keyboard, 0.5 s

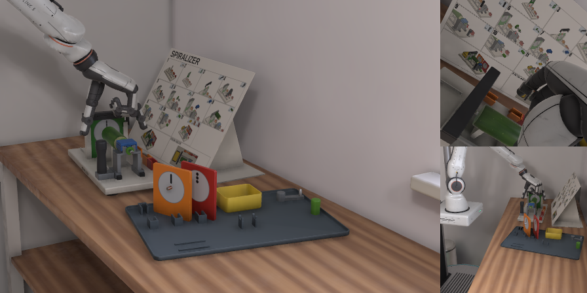R -274 501 1843, -1 100 0, 90 1 45, 99, tips 22 -15 175, 22 149 176, 9 61 108, -14 58 94, -30 56 84. Base. Camera 1450, 1 29 96, 100 -2 0

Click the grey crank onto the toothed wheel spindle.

> d7 r31 s13 i2 e7 j3 x13 thumb 0 10 2 index -1 -11 3 middle 0 0 -1 ring 0 0 -2
